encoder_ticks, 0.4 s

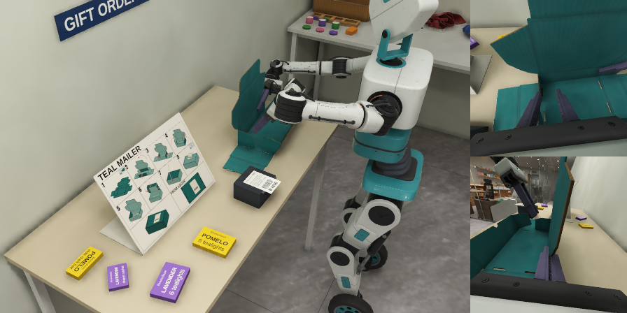R joints 56 25 -49 47 -58 77 -90, 587 -72 67, 0 94 -34, 100 0 -1, 2. L joints 107 36 -114 121 -120 66 -85, 512 117 106, 55 -6 -83, 0 -100 7, 38. Torso joints 380. Base. Camera -17 1540 1135, 32 -72 -62, -91 -41 0
2680,2338,1492,2585,1389,2927,1025,2,3270,2461,749,3419,677,2798,1081,38,380,0,0,2048

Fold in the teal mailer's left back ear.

2678,2337,1493,2582,1390,2927,1018,0,3199,2484,653,3510,373,2873,1236,48,382,0,0,2048
